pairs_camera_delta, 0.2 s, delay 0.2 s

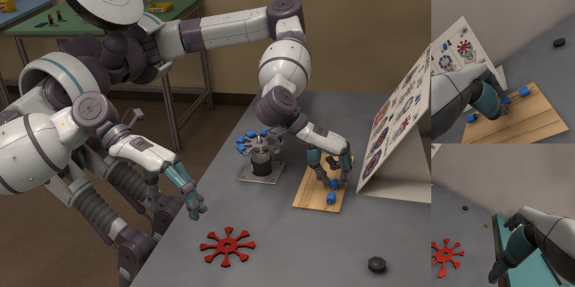R -84 128 1021, 32 92 24, 69 -5 -72, 119, tips 21 -14 152, 30 130 154, 6 130 155. L 314 96 1311, 28 85 44, -91 9 40, 6, tips 21 -37 153, 24 -74 155, 8 -54 90. Camera 815, -13 -85 -50

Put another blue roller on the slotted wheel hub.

R: position x=+0 y=+0 z=+0 thumb thumb_x=+0 thumb_y=+0 thumb_z=+0 middle middle_x=+0 middle_y=+0 middle_z=+0 | L: position x=-22 y=-33 z=-14 rotation rx=+0.6 ry=+5.9 rz=+1.3 grip=-6 thumb thumb_x=+1 thumb_y=-9 thumb_z=-2 index index_x=+2 index_y=+10 index_z=-3 middle middle_x=+0 middle_y=+0 middle_z=-6
